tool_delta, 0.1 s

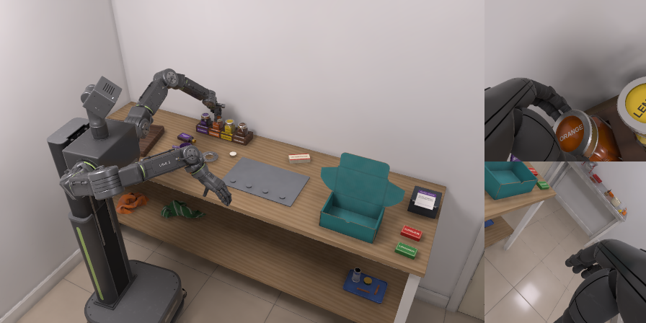R -115 1037 1200, 0 100 0, 94 0 -34, 81, tips 13 -10 103, 18 89 104, 3 90 105, -11 90 102, -24 88 86. L -169 1239 2134, 0 100 0, -21 0 -98, 48, tips 12 -9 104, 20 -69 105, 5 -69 105, -8 -35 48, -18 -35 44. Base. Camera 1348, -1 59 81, 100 2 0

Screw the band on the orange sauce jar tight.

R500500500500500500500 L499499500500500557485t501491499i500504501m501503500r500500500l500499499 B500500500
